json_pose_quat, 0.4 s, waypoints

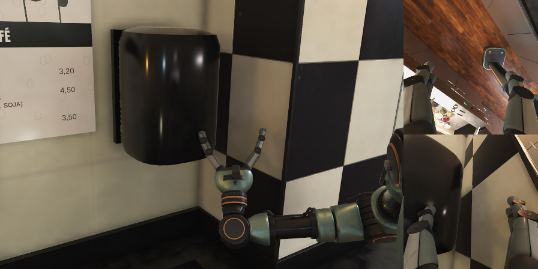R 386 -607 1327, 14 -64 76, -99 -14 6, 126, tips 0 -76 145, 12 74 147, -12 75 147. L 323 501 1449, 0 0 -100, 0 -100 0, 126, tips 0 75 145, 12 -74 147, -12 -74 147. Camera 301 339 1606, 16 -95 -28, -98 -18 4
{"right": {"position": [0.386, -0.607, 1.327], "rotation": [0.623, 0.279, -0.206, 0.701], "gripper": 0.126, "thumb": [0.000, -0.076, 0.145], "index": [0.012, 0.074, 0.147], "middle": [-0.012, 0.075, 0.147]}, "left": {"position": [0.323, 0.501, 1.449], "rotation": [0.001, 1.000, 0.000, -0.001], "gripper": 0.126, "thumb": [0.000, 0.075, 0.145], "index": [0.012, -0.074, 0.147], "middle": [-0.012, -0.074, 0.147]}}

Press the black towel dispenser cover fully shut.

{"right": {"position": [0.383, -0.608, 1.326], "rotation": [0.627, 0.279, -0.207, 0.697], "thumb": [0.000, -0.075, 0.145], "middle": [-0.012, 0.074, 0.147]}, "left": {"position": [0.324, 0.498, 1.450], "rotation": [0.000, 1.000, 0.000, 0.000]}}
